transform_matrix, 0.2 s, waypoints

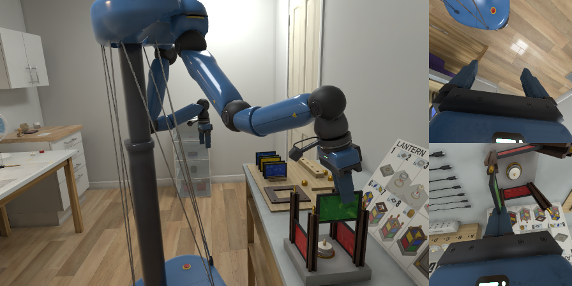R 246 -816 221, 25 -6 -97, 28 96 1, 5. L 271 244 110, 0 0 -100, 0 100 0, 94. Base. Camera -248 -1283 512, 34 91 -24, 93 -36 -5
right matrix: -0.926 0.281 0.252 0.246 0.274 0.960 -0.063 -0.816 -0.259 0.010 -0.966 0.221; gripper: 0.005
left matrix: -1.000 0.005 0.001 0.271 0.005 1.000 -0.001 0.244 -0.001 -0.001 -1.000 0.110; gripper: 0.094
base: 0.000 0.000 0.000

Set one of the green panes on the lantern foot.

right matrix: -0.926 0.282 0.251 0.246 0.275 0.959 -0.064 -0.814 -0.259 0.010 -0.966 0.176; gripper: 0.000
